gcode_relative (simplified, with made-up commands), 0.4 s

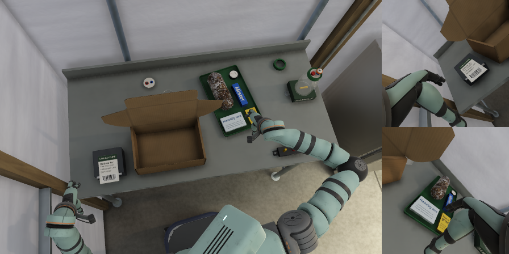R 478 -287 129, -4 3 -100, 100 -7 -4, 81, tips 13 -10 103, 18 89 104, 3 90 105. L 358 414 200, 0 0 -100, -100 0 0, 81, tips 13 10 103, 18 -89 104, 3 -89 105. Base. Camera 140 111 1283, 32 -13 -94, -27 -96 4

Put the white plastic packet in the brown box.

T1 G91 G1 X1.9 Y-3.1 Z-2.2 A0.2 B-0.3 C0.0 S80.6
T2 G91 G1 X1.4 Y-3.3 Z0.9 A0.2 B0.0 C0.0 S80.6
M100 (base) 36.2 -71.9 10.4
